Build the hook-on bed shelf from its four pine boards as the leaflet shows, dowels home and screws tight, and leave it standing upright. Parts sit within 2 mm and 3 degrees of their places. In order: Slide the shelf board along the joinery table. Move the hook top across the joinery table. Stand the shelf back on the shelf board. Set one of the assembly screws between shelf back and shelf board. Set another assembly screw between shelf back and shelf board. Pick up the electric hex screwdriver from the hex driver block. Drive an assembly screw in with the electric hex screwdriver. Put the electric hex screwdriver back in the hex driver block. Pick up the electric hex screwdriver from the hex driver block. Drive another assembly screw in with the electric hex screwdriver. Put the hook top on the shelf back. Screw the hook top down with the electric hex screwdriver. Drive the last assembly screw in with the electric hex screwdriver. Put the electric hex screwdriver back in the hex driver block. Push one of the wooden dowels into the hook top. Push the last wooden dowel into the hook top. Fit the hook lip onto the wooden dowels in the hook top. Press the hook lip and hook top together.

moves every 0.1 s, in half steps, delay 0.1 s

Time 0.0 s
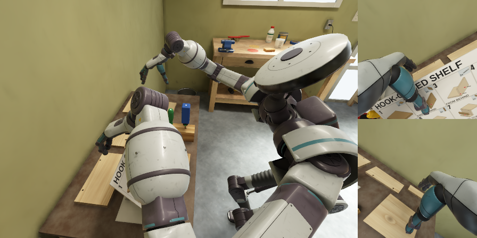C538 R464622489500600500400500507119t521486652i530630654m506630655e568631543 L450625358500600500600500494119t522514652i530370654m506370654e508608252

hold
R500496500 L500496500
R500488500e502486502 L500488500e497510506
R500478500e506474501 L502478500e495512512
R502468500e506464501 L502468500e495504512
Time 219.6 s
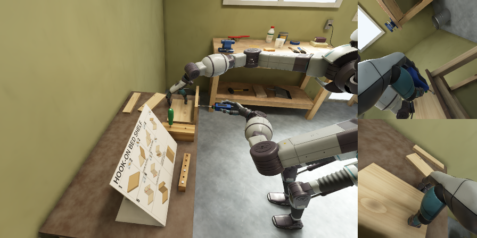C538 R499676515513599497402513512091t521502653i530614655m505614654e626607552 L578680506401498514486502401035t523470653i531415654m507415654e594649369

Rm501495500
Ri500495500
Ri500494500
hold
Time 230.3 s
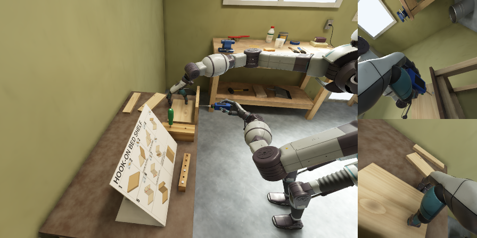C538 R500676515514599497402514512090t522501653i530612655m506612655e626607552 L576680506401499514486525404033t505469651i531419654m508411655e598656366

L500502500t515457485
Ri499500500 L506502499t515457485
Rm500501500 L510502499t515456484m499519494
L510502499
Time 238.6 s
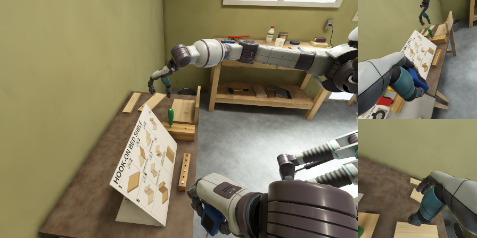C538 R473631472501600500409501542085t521505654i530610655m506611654e600584515 L520608293499600500561500421035t522471653i530416654m506416654e639584263

B510476500
B512472500
B513469501
B514466501
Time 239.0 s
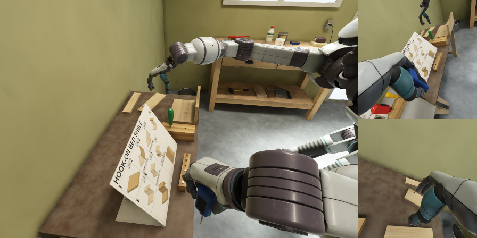C538 R470631483501600500409501542085t521505654i530610655m506611654e597584525 L517608305499600500561500421035t522471653i530416654m506416654e637584273

B515464500
B515463500
B516462500
B516462501
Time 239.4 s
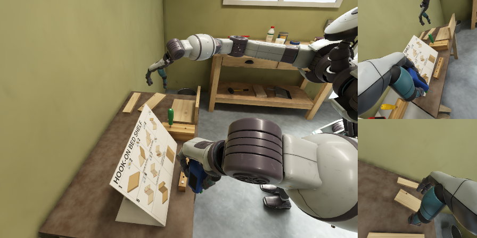C538 R466631499501600500409501542085t521505654i530610655m506611654e593584541 L513608321499600499561500421035t522471653i530416654m506416654e633584288

B515463501
B514465500
B514467500
B513470500
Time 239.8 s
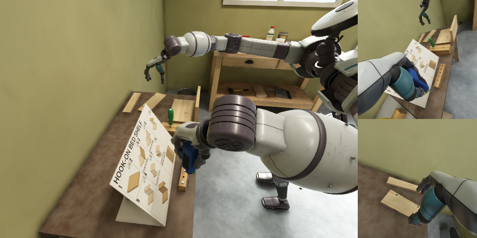C538 R462631515501600499409501542085t521505654i530610655m506611654e588584557 L508608337499600499561500421035t522471653i530416654m506416654e629584305

Lt504454482m501513495 B512473501
B510477500
B508481500
B505486500
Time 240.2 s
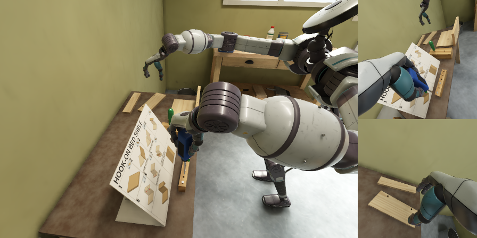C538 R458631527501600499409501541085t521505654i530610655m506611654e585584569 L505608349499600499561500421035t521471653i530416654m507416654e626584317

B503491500
hold
hold
hold
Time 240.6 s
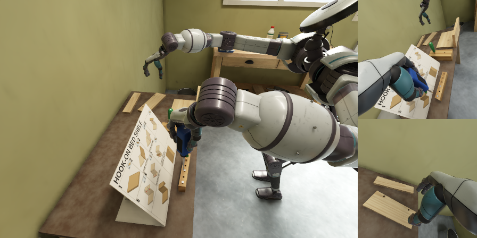C538 R458631530501600499409501541085t521505654i530610655m506611654e584584574 L505608352499600499561500421035t520471653i530416654m507416654e624584322

R500508500t500496500i500504500m500504500 L500506500
R500520502t500493500i500507500m500507500 L501516506500502500500
R500542504t500491500i500510500m500509500 L501530510
R500560502 L501542510500502498500t507454482
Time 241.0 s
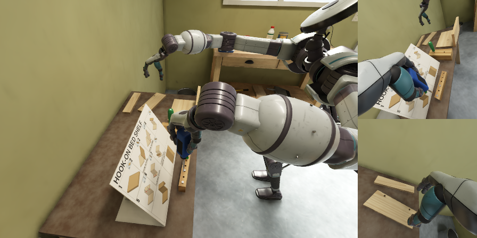C538 R458635530501600500409501541098t521499654i530617655m506617655e584587574 L505612352499600499561500420035t520471653i530416654m507416654e625585321

R500580500 L501550506500502498500
R500590500502500502500e502540504 L500548504
R500592502m500501500e502538502 L500540502
R500586502e502540498 L500530502
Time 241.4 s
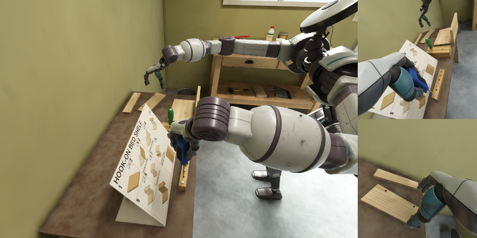C538 R458651530500600501409500541105t521495653i530621655m506620655e584593574 L505621353500600499560499420035t520471653i530416654m507416654e626588321

R502574500e504538498 L502520500
R502560500e504532498 L502512500
R500540502e504522500
R500522502e502512500
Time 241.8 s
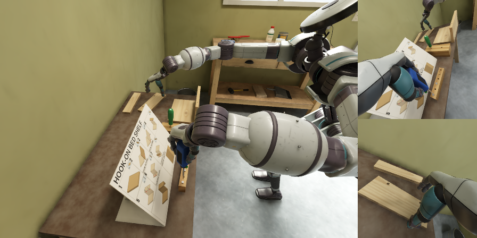C538 R458666530500600500409500541105t521495653i530621655m506621655e584602574 L505625353500600499560500420035t520471653i530416654m507416654e627589320

R502510502e498500500
hold
hold
R500498500 L500498500t508454482m500514495
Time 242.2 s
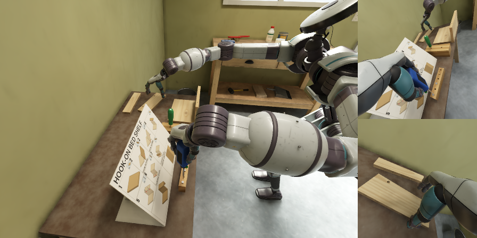C538 R458668530500600501409500542105t521495653i530621655m506621655e584602574 L505625353500600499560500420035t520471653i530416654m507416654e626589320

hold
hold
L500498502
hold
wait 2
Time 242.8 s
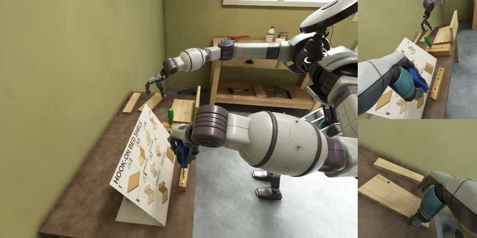C538 R458667530500600500409500542105t521495653i530621655m506621655e584602574 L505625353500600499560500420035t521471653i530416654m506416654e626589320

R500504500
R500510500
R500518498
R500526496
R500530496
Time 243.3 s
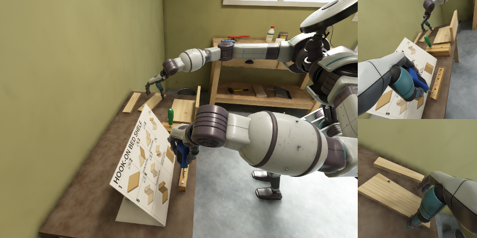C538 R458669530500600500409500542105t521495653i530621655m506621655e584603573 L505625353500600499560500420035t521471653i530416654m506416654e626589320

R500530498
R500524500
R500520500
R500514500
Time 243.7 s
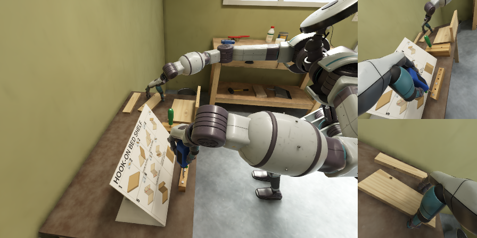C538 R458676530500600500409500542105t521495653i530621655m506621655e584607572 L505626353500600499560500420035t521471653i530416654m506416654e626589320

R500508500
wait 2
Rt500501500i500499500m500498500
Rt500504500i500496500m500495500
Ri500496500
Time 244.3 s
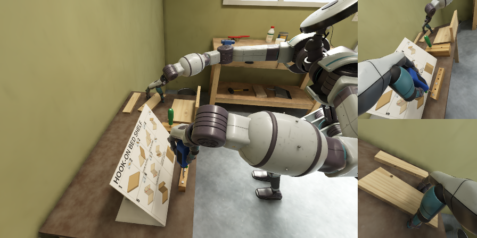C538 R458678530500600500409500542105t521496654i530621655m506621655e584608571 L505625353500600499560500420035t521471653i530416654m506416654e626589320

Rt500504500i500496500m500495500
Rt500503500i500496500m500495500
Rt500503500i500496500m500495500
Rt500503500i500496500m500495500
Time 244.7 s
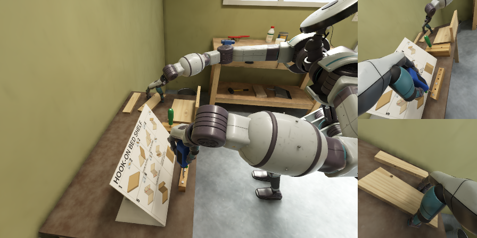C538 R458678530500600500409500542092t521501654i530615655m506613655e584608571 L505625353500600499560500420035t521471653i530416654m506416654e626589320

Rt500503500i500496500m500495500
Rt500503500i500496500m500495500
Rt500503500i500496500m500499500
Rt500503500i500496500m500501500
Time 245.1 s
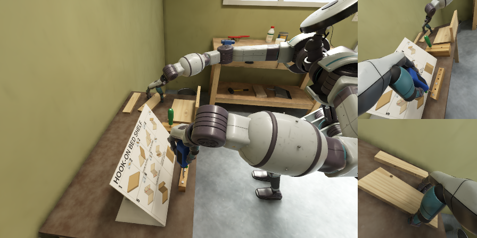C538 R458678530500600500409500542085t522504654i529610655m506609655e584608571 L505625353500600499560500420035t521471653i530416654m506416654e626589320

R502500500t500498500i500496500
Rt500506500i500496500m500497500 Lt508454482
Rt501526499i500484500m500490499
Rt502545494i500473498m500484498
Rt503549492i500469496m500484497
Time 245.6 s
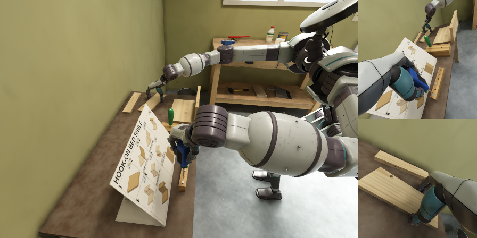C538 R458678530500600500409500542078t521508654i530607655m506607654e584608572 L505625353500600499560500420035t522471653i530416654m506416654e626589320

Rt503550490i500467495m500482497
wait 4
L502500500
L502502498
L499504494498500502500
L499508492
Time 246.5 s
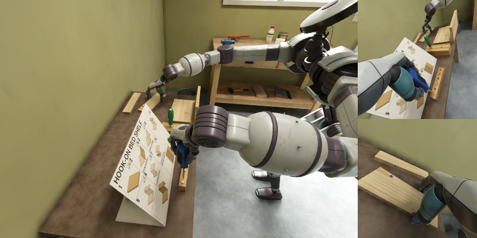C538 R458678530500600500409500542078t521508654i530607655m506607654e584608572 L505626353500600499560500420035t522471653i530416654m506416654e627589320

L499510494
L500510498
L500508500
L502506500
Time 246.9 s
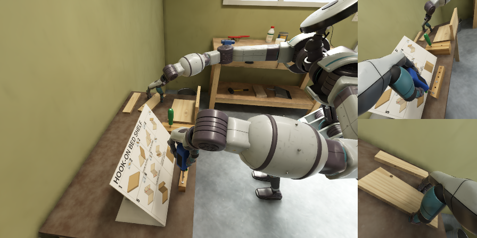C538 R458678530500600500409500542078t521508654i530607655m506607654e584608572 L504628352499600499560500420035t522471653i530416654m506416654e627590320

L502504500
L500506500
hold
hold
